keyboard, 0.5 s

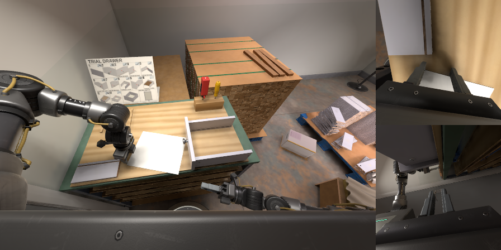R 71 604 127, -97 0 24, 0 100 0, 17. L -310 608 274, -21 98 2, 10 0 99, 60. Base. Head 0 52. Camera 1514, 0 79 61, 100 0 0

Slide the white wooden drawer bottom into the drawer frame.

L> d17 s39 q8
